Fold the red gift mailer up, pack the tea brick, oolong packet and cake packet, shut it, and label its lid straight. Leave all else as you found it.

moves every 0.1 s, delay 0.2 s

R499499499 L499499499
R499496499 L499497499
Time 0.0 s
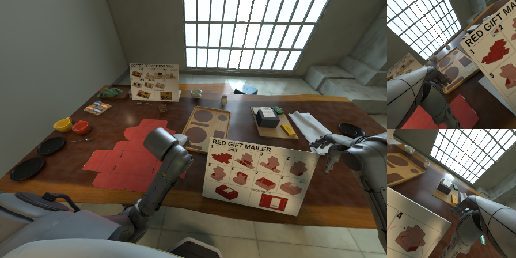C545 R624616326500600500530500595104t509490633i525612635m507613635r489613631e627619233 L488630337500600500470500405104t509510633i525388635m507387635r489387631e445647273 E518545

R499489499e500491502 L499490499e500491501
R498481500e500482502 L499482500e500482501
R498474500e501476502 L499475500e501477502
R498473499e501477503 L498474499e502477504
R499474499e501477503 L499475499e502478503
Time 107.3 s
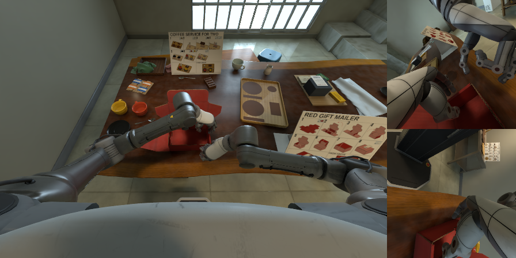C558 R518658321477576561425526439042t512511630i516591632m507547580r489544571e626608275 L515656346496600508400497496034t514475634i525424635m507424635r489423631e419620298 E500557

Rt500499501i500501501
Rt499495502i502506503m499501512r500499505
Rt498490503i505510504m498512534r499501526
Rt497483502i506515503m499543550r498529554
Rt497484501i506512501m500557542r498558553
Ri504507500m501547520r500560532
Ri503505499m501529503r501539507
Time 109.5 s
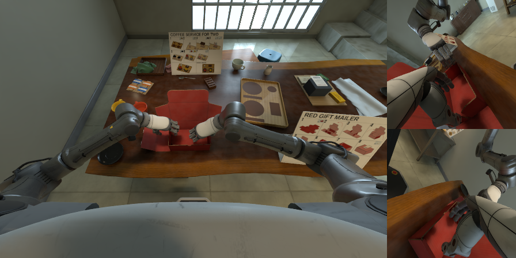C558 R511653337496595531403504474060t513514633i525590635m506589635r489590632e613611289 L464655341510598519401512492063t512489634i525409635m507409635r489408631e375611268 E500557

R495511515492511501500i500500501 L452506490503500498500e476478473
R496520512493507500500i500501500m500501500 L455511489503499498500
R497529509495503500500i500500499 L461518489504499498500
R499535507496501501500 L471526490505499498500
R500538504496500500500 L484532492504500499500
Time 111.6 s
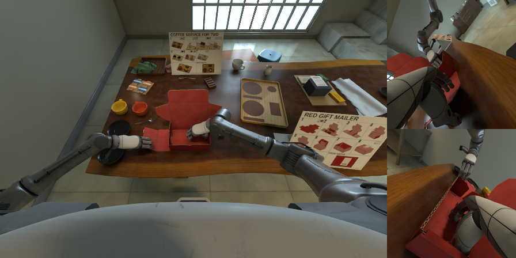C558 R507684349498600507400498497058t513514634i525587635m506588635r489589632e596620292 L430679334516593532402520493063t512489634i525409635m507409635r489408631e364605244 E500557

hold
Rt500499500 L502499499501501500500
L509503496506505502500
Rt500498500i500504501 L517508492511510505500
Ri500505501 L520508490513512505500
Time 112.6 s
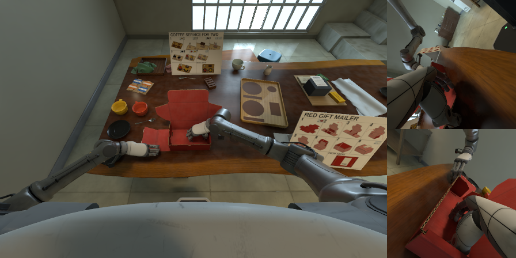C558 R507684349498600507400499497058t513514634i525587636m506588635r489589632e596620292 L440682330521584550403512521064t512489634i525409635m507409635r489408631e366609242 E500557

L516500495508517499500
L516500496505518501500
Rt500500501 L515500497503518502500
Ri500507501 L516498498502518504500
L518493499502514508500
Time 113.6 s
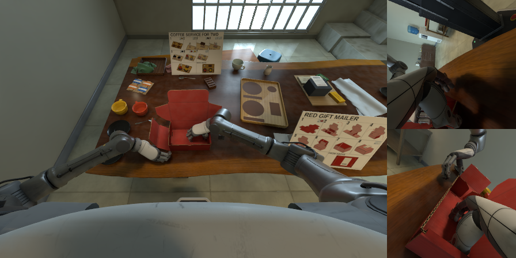C558 R507684349498600507400499497059t512514634i525588636m506588635r489589632e596620292 L458677327534579551424491565066t512491634i525409635m507409635r489408631e369610255 E500557

L527487501
L525489501502499502500
Rt500499499 L516487500503500505500
L506487499504501508500
L501491499503501506500
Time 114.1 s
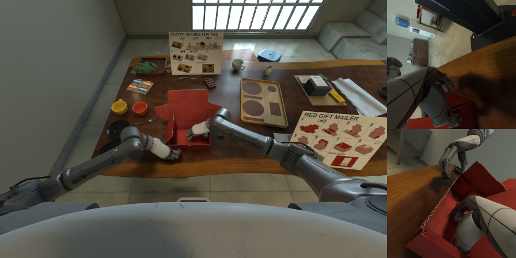C558 R507684349499600507400499497059t513514634i525588635m506588635r489589632e596620292 L470670327525579557423480561063t512488634i525409635m507409635r489408631e376616258 E500557

Rt500499500i501507500
Lt500499500
Lt500500499
Ri500508501
Rt500498500 Lt500501500
hold
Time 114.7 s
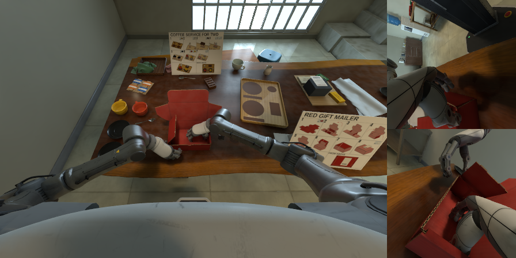C558 R507684349499600507400499497058t513514634i525588635m506588635r489589632e596620292 L470668327520578559426473561062t512488633i525409635m507409635r489408631e377617260 E500557

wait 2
L503495500
Rt500498501i501509500 L506490500t500501501
L509492500
L509499500
L506505500t500499500
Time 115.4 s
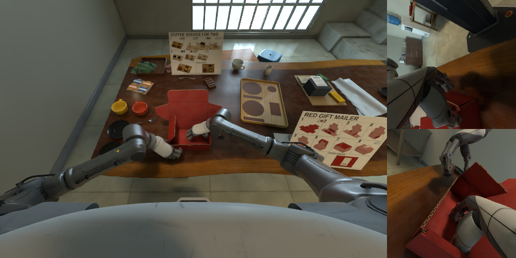C558 R507684349498600507400498497059t512513634i525588636m506588635r489589632e596620292 L471665327520578559426473561064t512489634i525409635m507409635r489408631e378617261 E500557

L503509500e506505498
L501511500t501497500e505505497
L501513500t501495500
Rt499497500 L502512500t501492500
L502510500t502489500
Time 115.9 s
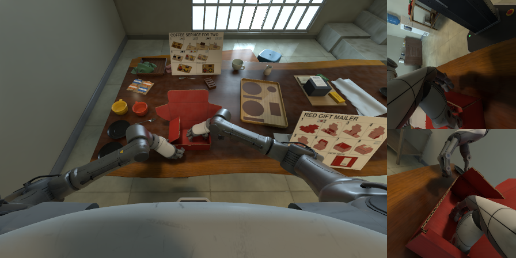C557 R507684349499600508400499497058t513514634i525589635m506588635r489589632e596620292 L474667328520578560425472561069t511495634i525409635m507409635r489408631e380619261 E500557

Rt499496499 L504509501t502487500
L505507500t502485500
L506507499t503483500
Rt500501500 Lt503482500
Lt503480500
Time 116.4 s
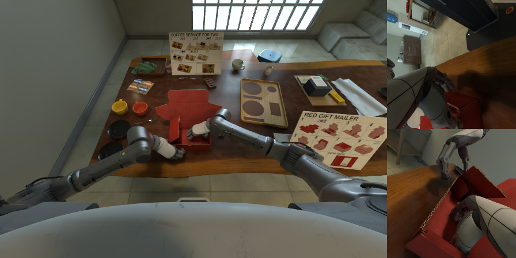C557 R507684349499600507400499497061t512511634i525588635m506588635r489589632e597620292 L474669328519577561425471559072t511498633i525409635m507409635r489408631e382620260 E500557

Rt500502500 Lt503479500
Rt500503500 L504503499t504477500
L503502499t504476499
Rt500503500 Lt504474499
Rt501503500i500509500 Lt504474499
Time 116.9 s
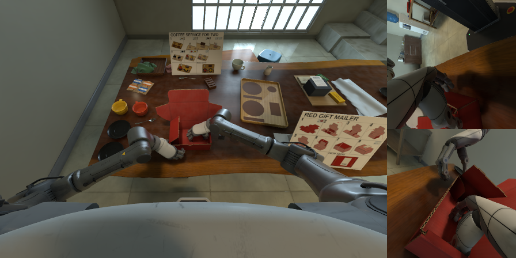C557 R507684349498600507400498497061t512511634i525588635m506588635r489589632e597620292 L474669328519577561425472559072t511497633i525409635m507409635r489408631e382621260 E500557

Lt504474499
Rt501504500 Lt505473499
Ri500510501 L504502498t505472498
Rt501504501 L500500498t505471498
L497497497
L498494497t505474497
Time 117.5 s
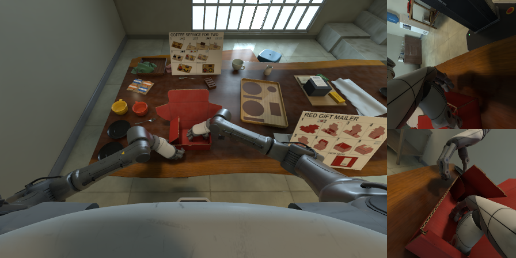C558 R507684349498600507400499497059t512513634i525588635m506588635r489589632e597620292 L474669328519577560425472560068t511493634i525409635m507409635r489408631e381620260 E500557

Rt500501500 L501491498
Rt500500499i499507500 L505491499t503485498
Ri499506500 L508493499t502491499
Ri499505499 L510497499t501496500
Rt500498500 L511500500t500499500
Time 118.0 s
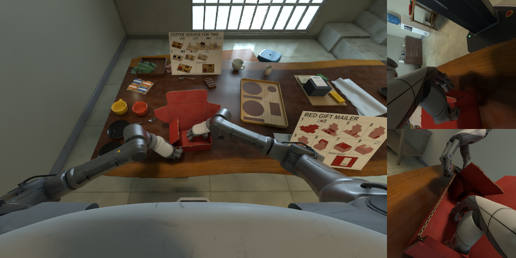C558 R507684349498600507400499496059t513515634i526591636m506588635r489589632e597620292 L472666328520578559425473561049t515475633i525409635m507409635r489408631e379618261 E500557

Ri499504499 Lt500501500
Ri499503500 Lt500502500
Rt500498501 Lt500503500
Ri499502501 Lt499504500
Rt499497501 Lt499505500
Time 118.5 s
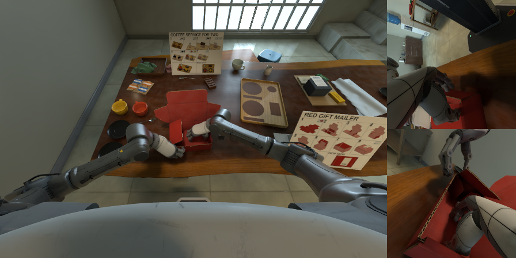C557 R507684349499600507400499497059t513515634i525591635m506588635r489589632e596620292 L475665328520578559425473561054t514479634i525409635m507409635r489408631e380619262 E500557

Ri499501500 Lt499505501
Ri499501500 Lt499505501
Rt499496500 Lt499504501
Ri499500501 L501501500
Lt500502500
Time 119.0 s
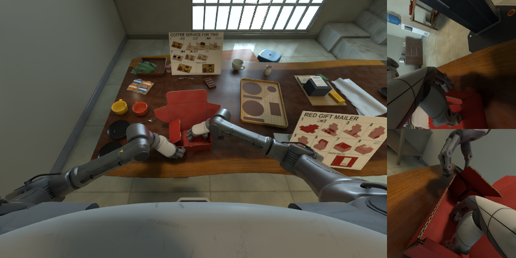C558 R506684349499600507400499497059t513515634i525591635m506588635r489589632e596620292 L475665328520578559425473561062t512487634i525409635m507409635r489408631e380619262 E500557

Rt499496500i499500501
Ri499499500
Rt500500499i499500500
Rt500506500i500497500m500498500 Lt500499499
Rt500509499i500496500m500497500
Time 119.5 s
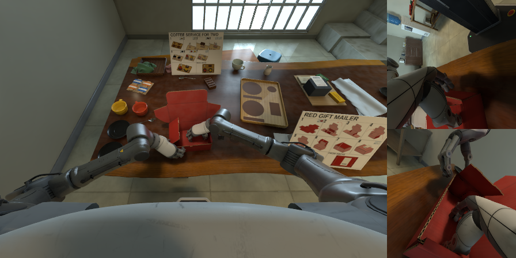C558 R506684349498600507400499497060t512513634i525590636m506588635r489589632e596620292 L475665327520578559426473561065t512491634i525409635m507409635r489408631e380619262 E500557

Rt500508500m500498500 L502502500
Rt500506500 L502504499t500498500
Rt500502500m500501500 L501505498
Rt500501500 L501506499
Rt499500500i499496500 L501507499499500500500t501495501
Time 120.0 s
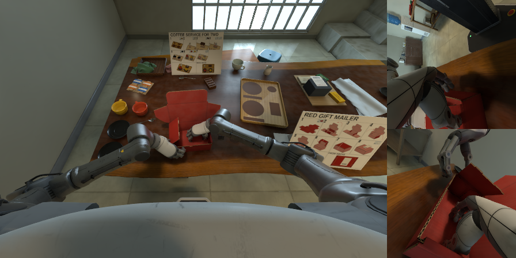C558 R506684349498600507400499497056t513517634i525591635m506586635r489589632e596620292 L475666328520578559426473561066t512492633i525409635m507409635r489408631e381619262 E500557

Rt500499500i499497500m500501500 L501507499t501494501
Lt501492501
Lt502490501
Rt500499500 Lt502488501
Ri500498500 L501504500t502487501
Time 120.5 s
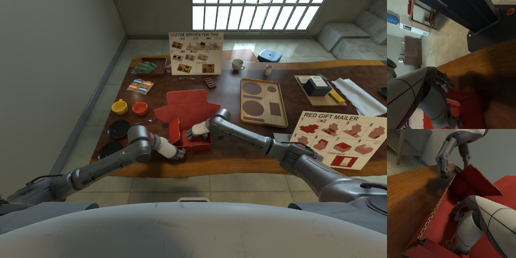C557 R506684349499600507400499497057t513516634i525590635m506588635r489589632e596620292 L475667327519578560426472560070t511495633i525409635m507409635r489408631e381620261 E500557

Lt501492500
Lt502488500
Lt503483500
Lt504479500
Lt504474499
Lt505471498
Rt500499500 Lt505470497
Lt505469497
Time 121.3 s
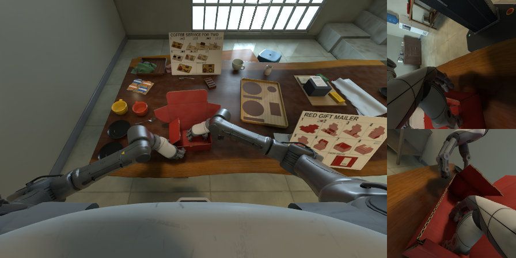C557 R506684349499600507400499497057t513516634i525590635m506588635r489589632e596620292 L475667328519577560426471560067t512492634i525409635m507409635r489408631e381620261 E500557

Lt505470496
hold
Lt505472496
Lt505473496
Lt504475496
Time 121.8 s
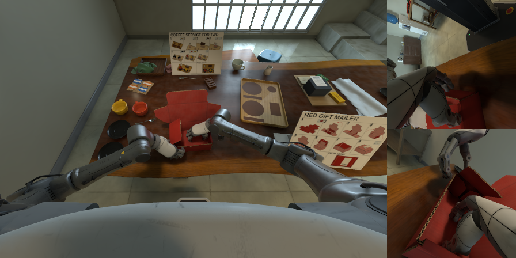C558 R507684349499600507400499497058t513515634i525590635m506588635r489589632e596620292 L475667328519577561426471560063t512488634i525409635m507409635r489408631e381620261 E500557

Lt504476496
L504504496497499499500t504478497
R503508499 L504500497497495499500t504479497
L505496497498494499500t503480498
R503509499 L508495497498496499500t503483498
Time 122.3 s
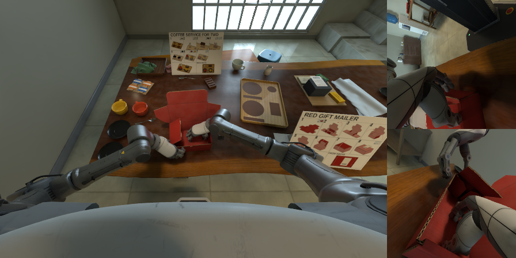C558 R506684349499600507400499497058t513515634i525590635m506588635r489589632e596620292 L475666328518577561425471560062t512488634i525409635m507409635r489408631e381620261 E500557

L509498498t502490500e508506499
Re496504497 L509502498t500497501e507506499
L508504498t499504501
Lt499508501
Lt499509500
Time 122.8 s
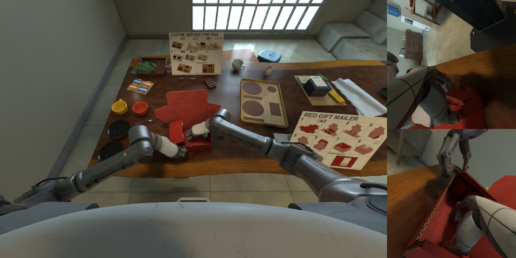C557 R506684349499600507400499497058t513515634i525589635m506588635r489589632e596620292 L477665327515578560421473555059t513484634i525409635m507409635r489408631e384623260 E500557

Lt499508499
Lt500504498
Lt500500499
Lt500499499
Lt500500499
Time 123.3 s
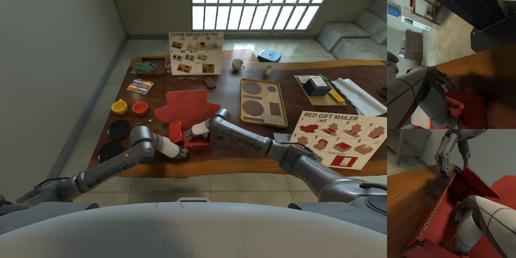C557 R506684349499600507400499497058t513515634i525590635m506588635r489589632e596621292 L478666327515578560421473555071t511497633i525409635m507409635r489408631e385623260 E500557

L499501500t500500499
L498501500t500499499
L498502500
L499503500
L500504499t500499499
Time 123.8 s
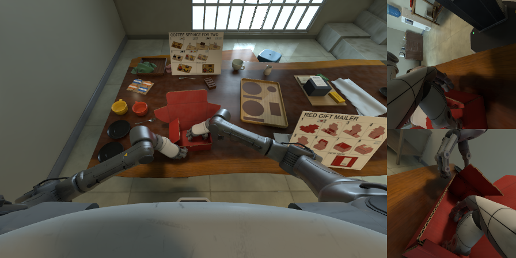C557 R506684349499600507400499497058t513515634i526590635m506588635r489589632e596621292 L477666327515578560421473555072t511497632i525409635m507409635r489408631e384623260 E500557

L501506499
L501506500
hold
hold
L499497499t500497501i500501500
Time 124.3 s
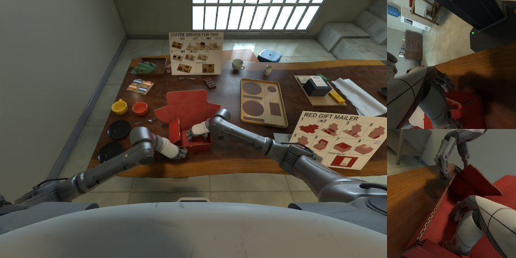C557 R506684349499600507400499497058t513515634i525590635m506588635r489589632e596621292 L477667327515578560421472555073t511498631i525409635m507409635r489408631e384623259 E500557

L498492497t500491504i499504500m500502500r500504500
L501493498t500491503i499505500r500507500
L505496498t500492502i499505500m500503500r500507500
L508499498t500494500i500503500
L508502498t500493500i500503500m500503500r500503500
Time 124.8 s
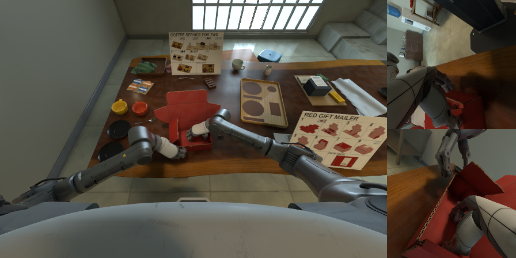C558 R506684349499600507400499497058t513515634i526589635m506588635r489589632e596621292 L476665326515579560421473555065t511493634i524413635m507411635r489413631e383622259 E500557

L506504499t501495500i501494500m500497500r500493500
L504506499t501494500
L502506499t501492500
L500506499t502490500
L499506499t502488500
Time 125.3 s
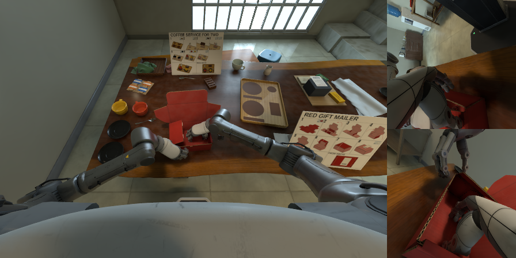C557 R506684349499600507400499497058t513515634i525589635m506588635r489589632e596621292 L479666326515578560421473555070t511496634i525410635m507410635r489409632e385624259 E500557

Lt502487500
Lt502486500
Lt502485500
R504505499500500499500t500503500i499497500m500498500r500495500 Lt503484500
R506489500500497503500t501513499i499492500m500495499 Lt503483500
R508469500501494506500t502523497i499485499m500492499 Lt503482500
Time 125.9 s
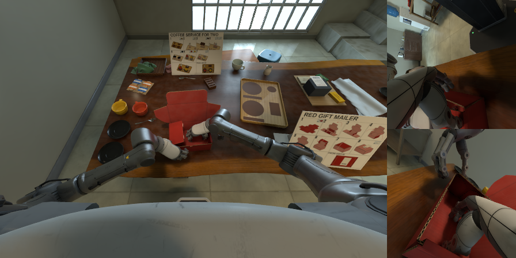C557 R506684349499600507400499497058t513515634i525590635m506588635r489589632e595621292 L478667326515578561422471555070t511495633i525409635m507409635r489408631e385624259 E500557

R504454500501494507500t502528494i499483498m500490498 Lt503482500
R500451498500496505500t498491501i500501501m500501501 Lt503481500
R491453498500498503500t497482503m500504501 Lt503480500
R486460498500499501500 Lt503479500
R489478498 Lt504479500
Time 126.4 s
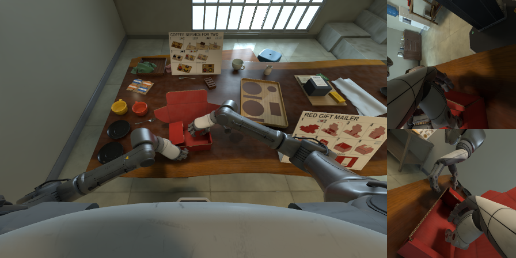C558 R507666349489599508401490489031t516532632i524577635m506580635r489585632e603615293 L478666325515578561422471555069t511494634i525409635m507409635r489408631e385624258 E500557

Lt504478499
Lt504478499
Lt504478499
L501499499500500500500t504477499
Lt504476498
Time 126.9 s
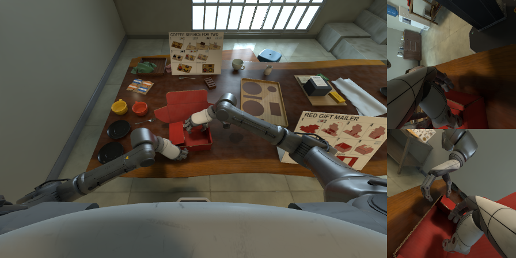C558 R504658348489599508401490489049t513518634i525583636m506584635r489585632e603612296 L478666326514577562422471555067t512493634i525409635m507409635r489408631e385624258 E500557

hold
Lt502487498
Lt502488498
L501504498t502490499
R501498499 Lt502491499
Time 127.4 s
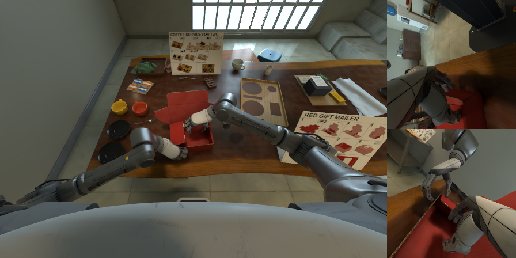C558 R504658348489599508401490489049t513518634i525583636m506584635r489585632e603612296 L478665326514577563422470554058t513483634i525409635m507409635r489408631e385624258 E500557

R499495499500500499500 Lt501492499
R482492495500500497500 Lt501493499
R463491490500500496500 Lt501493499
R455493490501500495500 Lt501494500
R456497492501500495500 Lt501494500
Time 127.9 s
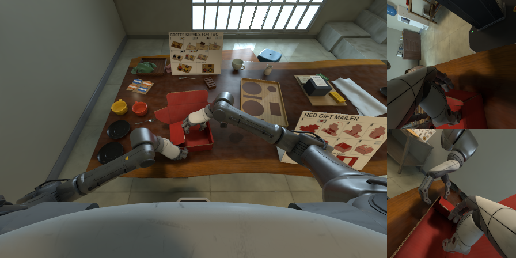C558 R499656347491599508401492489049t513518634i525583636m506584635r489585632e600612298 L478665326514577562422470555059t513485634i525409635m507409635r489408631e384624258 E500557

R459500494501500495500 Lt501495500
R462502495501501495500
R467505495501501494500 Lt501496500
R472509496501500494500 Lt501497500
R482518497501500497500t501506499
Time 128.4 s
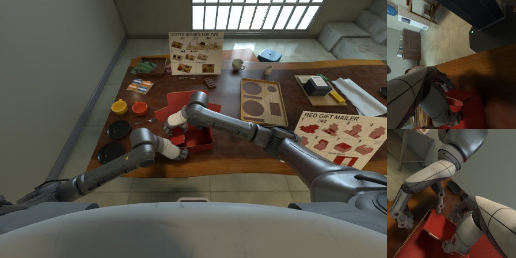C558 R477656344502600509401503490055t512513634i525583636m506584635r489585632e581614306 L478665325514577562422470555062t512487634i525409635m507409635r489408631e385624258 E500557

R491526497t502511499
R498526498500500502500t502512499
R504525499500500502500t501509500 L502500500t501497500
R507528501500500502500t500503500 Lt499503500
R509530501500500501500i499486500 Lt499505500
